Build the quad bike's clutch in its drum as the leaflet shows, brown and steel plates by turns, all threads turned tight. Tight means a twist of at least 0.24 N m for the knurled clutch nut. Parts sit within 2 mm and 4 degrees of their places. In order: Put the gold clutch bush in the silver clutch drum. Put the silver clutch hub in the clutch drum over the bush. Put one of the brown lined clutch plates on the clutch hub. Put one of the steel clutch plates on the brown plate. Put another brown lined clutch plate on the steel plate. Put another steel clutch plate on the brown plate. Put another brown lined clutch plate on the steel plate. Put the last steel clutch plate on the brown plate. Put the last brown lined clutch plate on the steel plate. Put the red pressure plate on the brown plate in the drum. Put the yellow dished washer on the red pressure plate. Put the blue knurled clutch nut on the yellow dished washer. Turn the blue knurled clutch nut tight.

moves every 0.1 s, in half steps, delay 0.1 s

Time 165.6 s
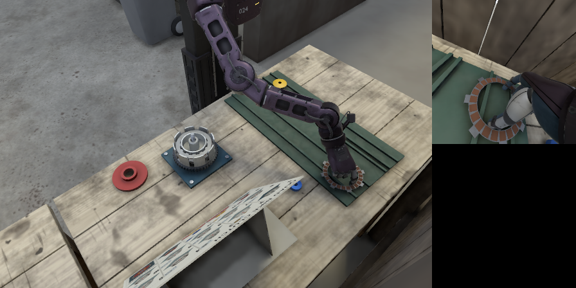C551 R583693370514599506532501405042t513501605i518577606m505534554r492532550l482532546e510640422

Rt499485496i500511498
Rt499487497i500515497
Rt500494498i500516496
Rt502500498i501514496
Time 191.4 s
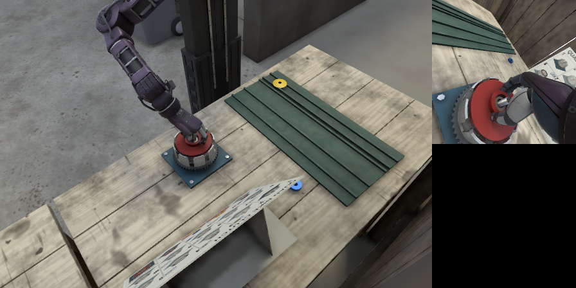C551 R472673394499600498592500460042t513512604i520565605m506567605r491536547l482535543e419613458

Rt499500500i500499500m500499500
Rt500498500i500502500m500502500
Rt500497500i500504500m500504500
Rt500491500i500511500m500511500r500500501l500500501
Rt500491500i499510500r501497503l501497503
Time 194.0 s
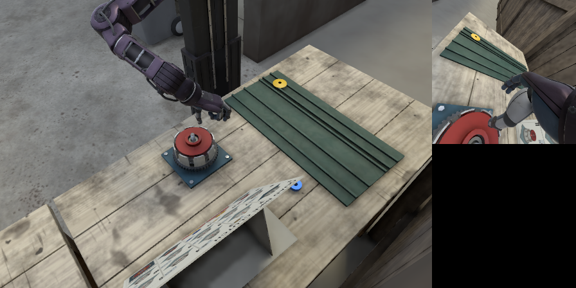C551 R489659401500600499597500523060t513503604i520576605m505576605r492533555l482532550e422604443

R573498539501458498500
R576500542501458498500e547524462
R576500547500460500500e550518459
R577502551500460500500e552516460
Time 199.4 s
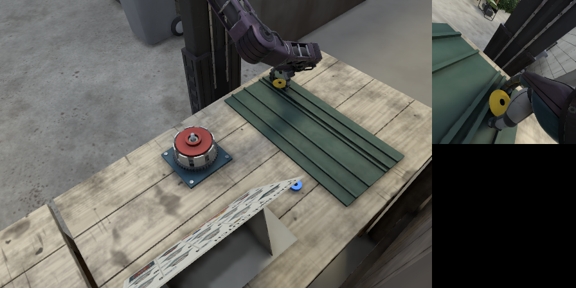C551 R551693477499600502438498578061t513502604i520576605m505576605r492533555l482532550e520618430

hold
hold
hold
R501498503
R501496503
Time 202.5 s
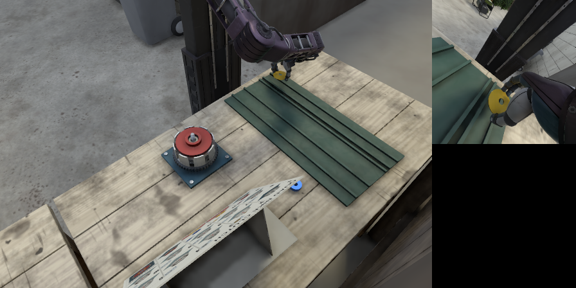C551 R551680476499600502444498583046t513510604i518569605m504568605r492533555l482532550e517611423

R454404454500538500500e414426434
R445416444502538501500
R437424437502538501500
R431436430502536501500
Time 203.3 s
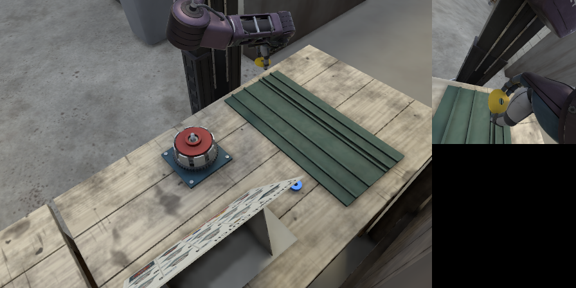C551 R528649453501600502490498599046t513510604i518569605m504568605r492533555l482532550e475587406

R420474419500530500500
R420480419499530502500
R421484418499530502500
R421492416499532502500
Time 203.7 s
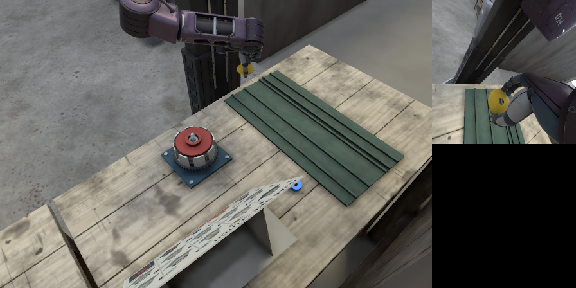C551 R512643436502600502512498599046t513510604i518569605m504568605r492533555l482532550e449581412

R421498416499532502500
R421504418499532502500
R421510416499534502500
R423520416499536502500
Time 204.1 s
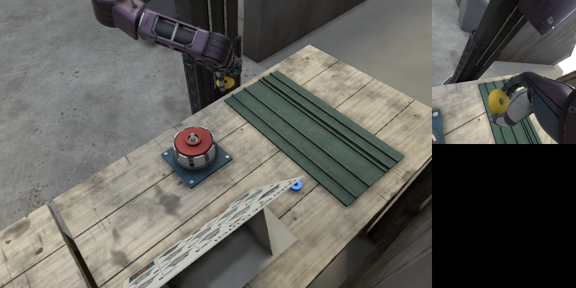C551 R496642419502600502533498594046t513510604i518569605m504568605r492533555l482532550e434579421

R424530419497538501500
R430540426497540501500
R437550435497540501500
R450560446499540502500
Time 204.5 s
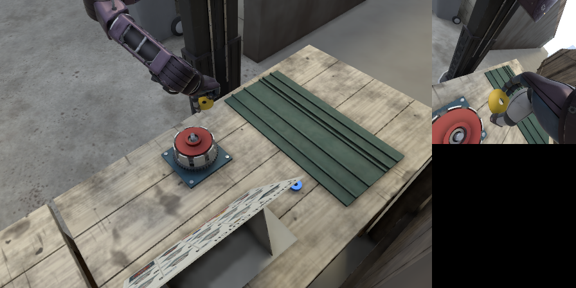C551 R481648403503600501557498582046t513510604i518569605m504568605r492533555l482532550e428579426

R462566459499538502500
R480562475497534501500
R490552487497526501500
R497530497
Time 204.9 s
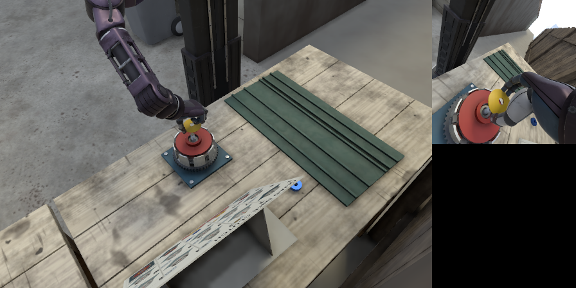C551 R472660394502600501576498565046t513510604i518569605m504568605r492533555l482532550e429581426

R499512502
hold
hold
hold
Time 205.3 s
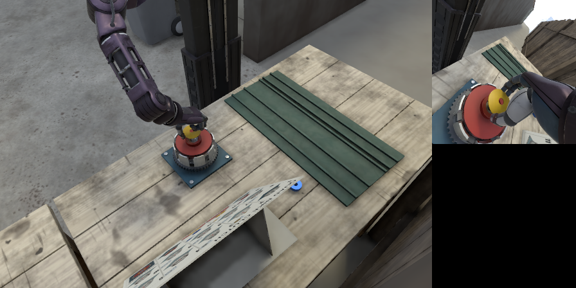C551 R472664394502600500580498560046t513510604i518569605m504568605r492533555l482532550e430582425

R502498501500502500500
R504500501
R504508501500500500500
R503516503499498497500
hold
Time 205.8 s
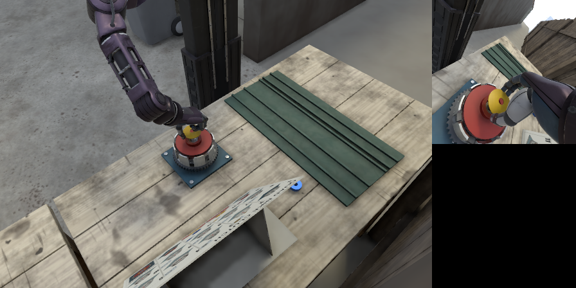C551 R472665394502600500580498560046t513510604i518569605m504568605r492533555l482532550e430582425

R500504500
hold
hold
hold
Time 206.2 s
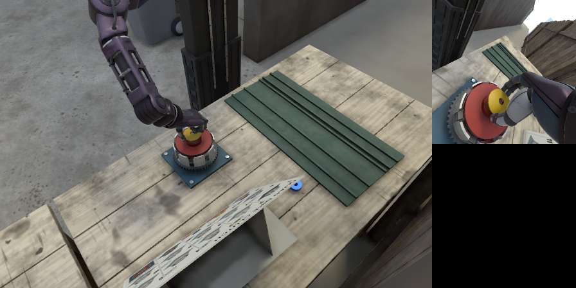C551 R472666394503600500580498560046t513510604i518569605m504568605r492533555l482532550e431583424

hold
R503502503
R503504503
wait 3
Rt501490500i500507500m500507501
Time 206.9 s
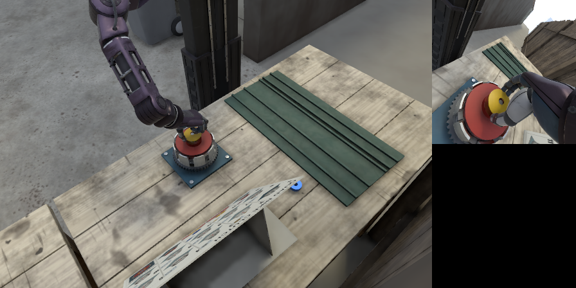C551 R472667394503600500580498560046t513510604i518569605m504568605r492533555l482532550e431583424

Rt502488500
Rt502488500i500507500m501507501
Rt500492499i500505500m500506500
Rt499500500i499502500m500504499
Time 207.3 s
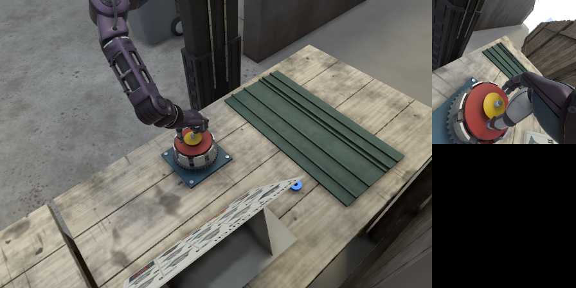C551 R472667394503600500580498560065t514498605i518576605m504575606r492533555l482532550e431583424

Rt498503500m499502499
Rt499504500
hold
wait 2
R502466501499506502500
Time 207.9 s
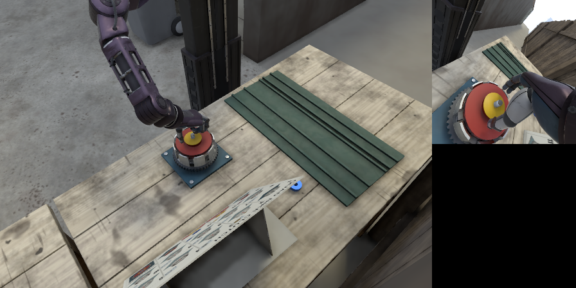C551 R472667394503600499580498560064t513501604i518578605m503578605r492533555l482532550e431583424

R504430500499512502500
R511400498500520500500
R519392496500528500500
R531390491500534500500
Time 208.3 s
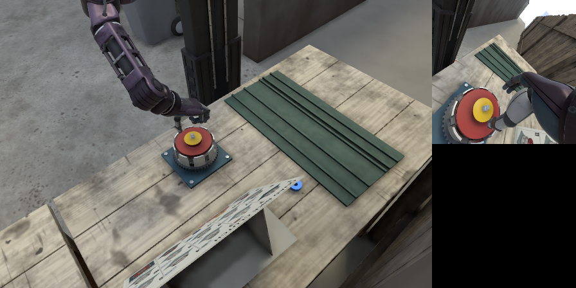C551 R473653393503600499585498553064t513501604i518578605m503578605r492533555l482532550e426579429

R543392484502536501500
R557402479502538501500
R570414476502538501500
R581428469500540500500
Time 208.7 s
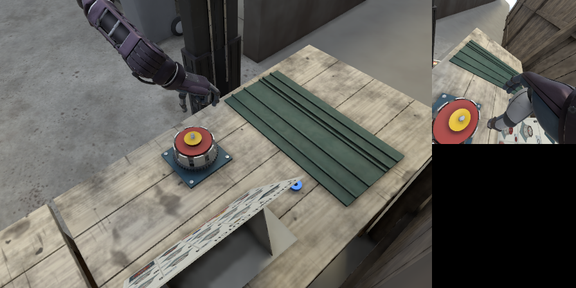C551 R482633390501600499596499530064t513501604i518578605m503578605r492533555l482532550e422576433

R588442466501540498500
R594460464501540498500
R600476464500540500500
R603494463500540500500
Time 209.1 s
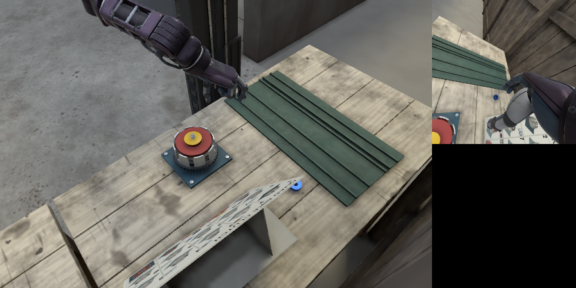C551 R499622382501600499600499503064t513501604i517578605m503578605r492533555l482532550e427576427

R603510461500540500500
R603528461500542500500
R600542464500540500500e575496452
R593558465500538500500e576498459
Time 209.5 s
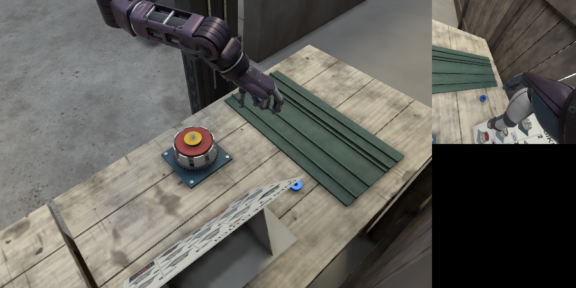C551 R519625374500600499597499475064t513501604i517578605m503578605r492533555l482532550e440578417

R586568467498538499500e582506461
R576584471500536500500
R568592475500536500500
R557600479499534502500
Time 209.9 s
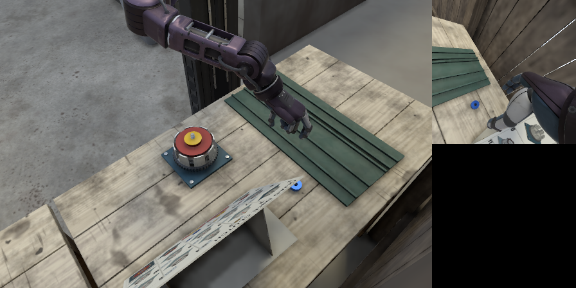C551 R536639368500600500588500452064t513501604i517578605m503578605r492533555l482532550e456579410

R550606483497532501500
R537610487497530501500
R530616490498528499500
R520616493500528500500
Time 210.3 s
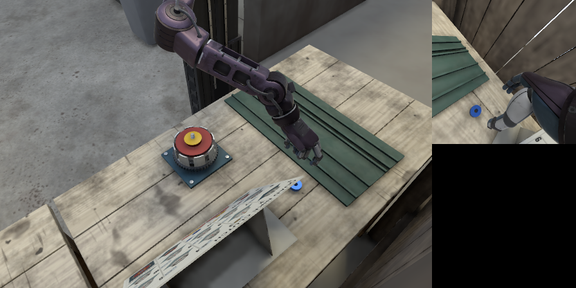C551 R545659364500600500575500434064t513501604i517578605m503578605r492533555l482532550e470589407

R512616496500526500500e559566514
R506598500497520501500
R501576503497516501500
R497544503
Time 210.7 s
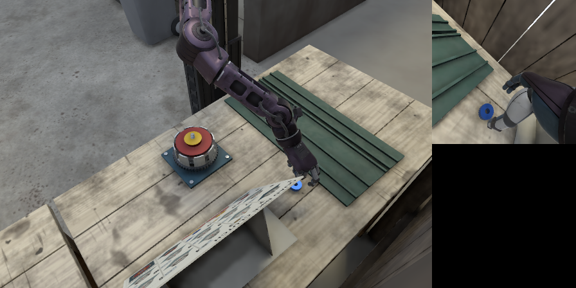C551 R549680363500600500564500424064t513501604i517578605m503578605r492533555l482532550e482601409

hold
hold
R499500502
hold
hold
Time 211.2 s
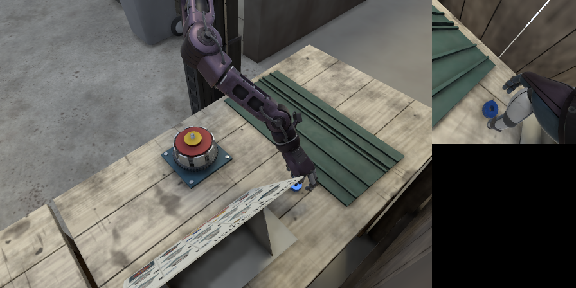C551 R548684363500600500562500422064t513501604i517578605m503578605r492533555l482532550e484605411

Rm500499500
Rt500497500i499503500m500488498
Rt500493500i497507500m500473486
Rt500490499i496510499m501463467
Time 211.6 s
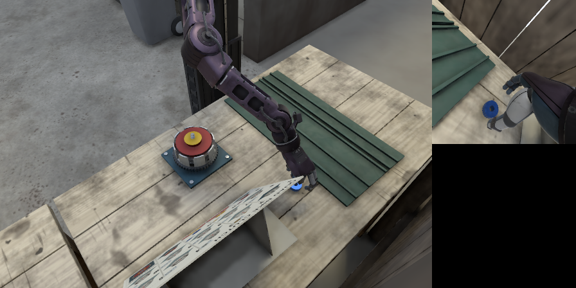C551 R548684363500600500562500422063t513499604i517580605m503570604r492533555l482532550e484605411

Rt500492499m502473463
Rt500495499i498504499m501487476
hold
Rm500499495
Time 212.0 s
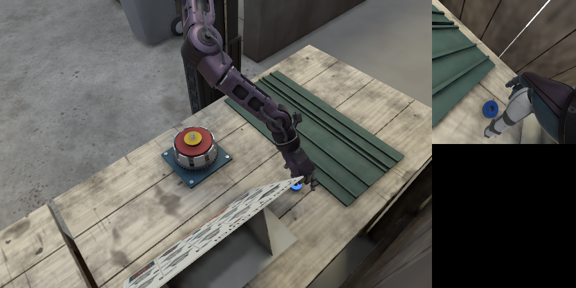C551 R548684363500600500562500422061t513490603i513589604m505537567r492533555l482532550e484605411

hold
R499508502t500516501i500488501
R497528501
R497542503t500514501i500487501
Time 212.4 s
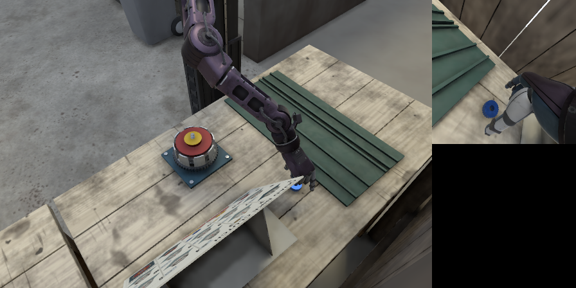C551 R548685362500600500562500422049t513497605i513582605m505537563r492533555l482532550e485605411

R499546504t500501500i500497500
R501534503t500512500i500485500m500500498r500501499l500500499
R501522503t500504500i500495500m500500499r500501500l500501500
R501510503i500497500
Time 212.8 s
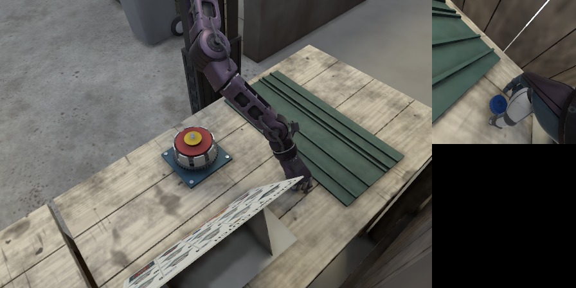C551 R548693362500600500562500422031t513509605i513569605m505537562r492534555l482533549e489610414

Rr500500501l500500501
Rm500500501
hold
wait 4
R500496504
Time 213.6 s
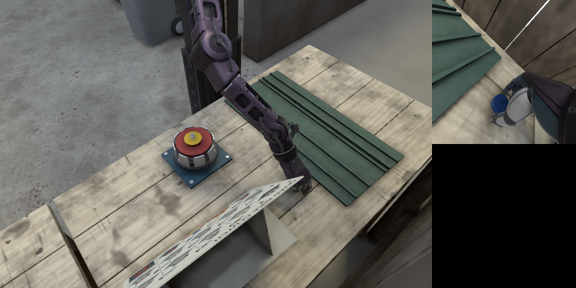C551 R548694362500600500562500422031t513509605i513570605m505537563r492534556l482533550e490612414

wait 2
R499498502
hold
Rt500504500i500495500
hold
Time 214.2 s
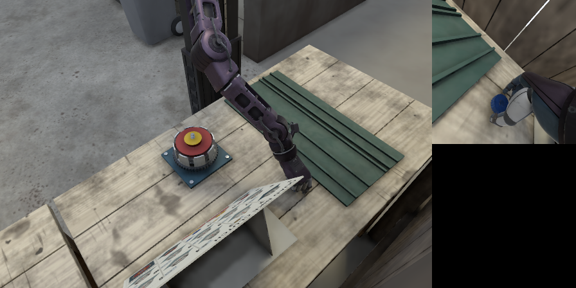C551 R548694362500600500562500422031t513509605i513570605m505537563r492534556l482533550e490611414

Rt500505500i500495500
Rt500504500i500495500
Rt500504500i500495500
Rt500504500i500495500
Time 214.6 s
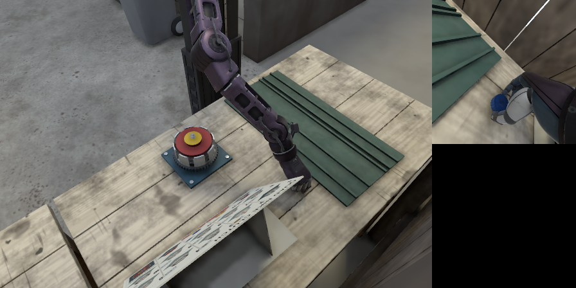C551 R548694362500600500562500422024t513514605i513564605m505537563r492534556l482533550e490611414

Rt499500500i500495500
Rt500501500i500499500
Rt500507499i500494499m500500499r500500499l501500499
Rt501514497i501489497m500500497r500500497l501500498
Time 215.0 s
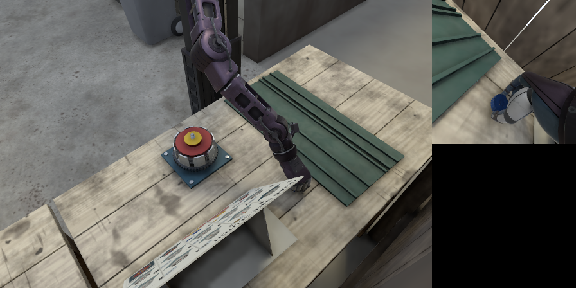C551 R548694362500600500562500422021t513514605i513560606m505537563r492534556l482533550e490611414

Rt501517496i501485496
Rm500500497l501500498
Rt501516497i502484496m500500497r500500498l501500498
Rr500500498
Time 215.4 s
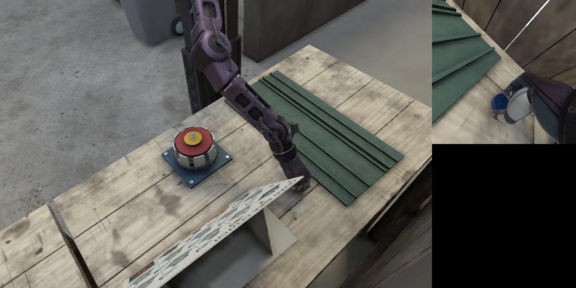C551 R548694362500600500562500422018t513517604i512559605m505537560r492534553l483533548e490611414

Rm500500497r500500498l500500498
hold
Rm500500498r500500498l500500498
R501492503m500500498r500500498
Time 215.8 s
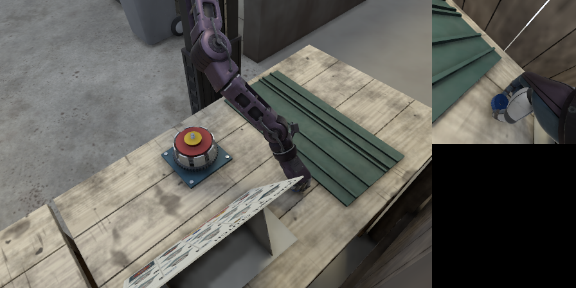C551 R548694362500600500562500422018t512517605i513559605m505537556r492534551l482533546e490611414

R500464504500502500500
R497432507500504500500
R484410524500510500500t502516496m500501498r500501498l500501499e430446475
R471402542500516500500
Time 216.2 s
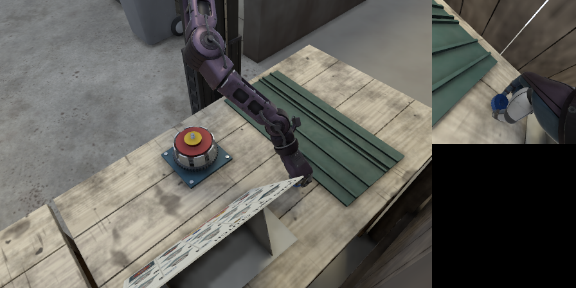C551 R547686363500600500561500420018t512517605i513559605m505537554r492534549l482533545e485608412

R455410560500518500500
R444422573500518500500
R435438580502518501500
R428446581502516501500
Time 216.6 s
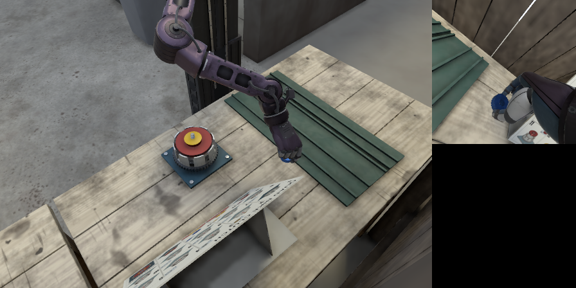C551 R538669375501600499551499414018t513517605i513559605m505538552r492535548l482534544e468599410

R419456576502514501500r499501499l500501499e413468520
R410462570502514501500e415464525
R403468561502516501500
R395474554502516501500
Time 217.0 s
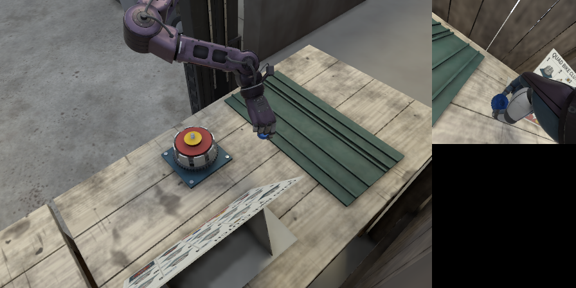C551 R522660389501600499541499409018t513517605i513559605m505538552r491535547l482535543e450593414

R390480541502516501500
R387486531503516503500
R384490517501516503500
R386496507502516501500
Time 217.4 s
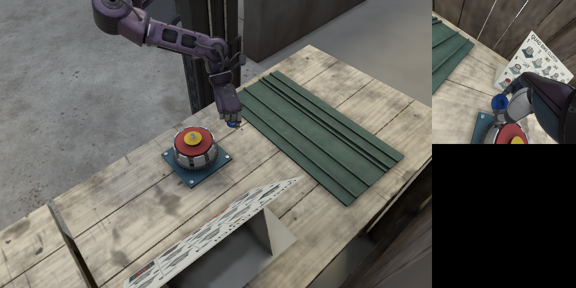C551 R500657396500600500531500405018t513517605i513559605m505538552r491535547l482535543e433585423

R383504497502518501500
R390510491502520501500
R414520490500520500500
R443526493500520500500
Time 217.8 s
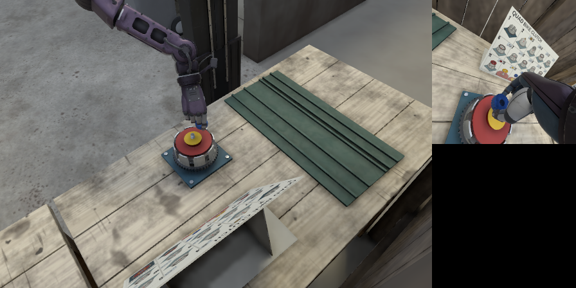C551 R477658395501600500519500402018t513517605i513559605m505538552r491535547l482535543e421576435

R474520496
R492508499501506503500
hold
hold
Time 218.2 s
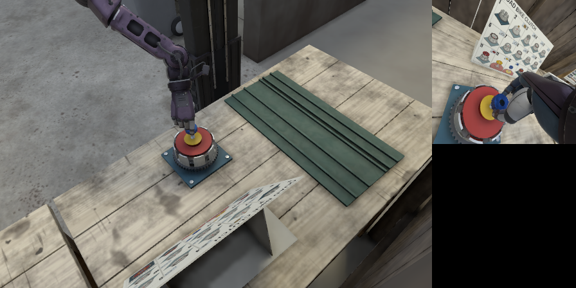C551 R472661394500600501511501401018t513517605i513559605m505538552r491535547l482535543e419574436

hold
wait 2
R504500500
R505500498
hold
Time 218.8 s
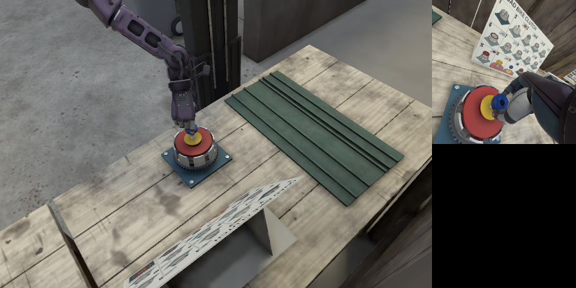C551 R472661394500600501511501401018t513517605i513559605m505538552r491535547l482535543e420575436

hold
R501498503498500499500
hold
R502500501
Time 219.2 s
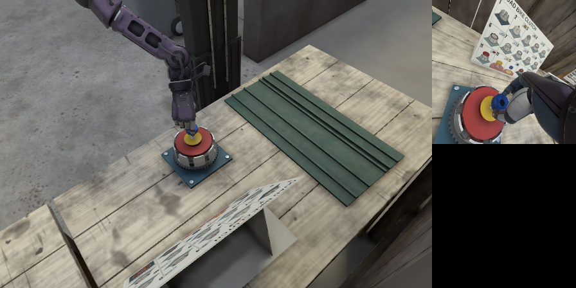C551 R472661394500600500511500401018t513517605i513559605m505538552r491535547l482535543e420575436

hold
R503504499
R502508501
R502510501
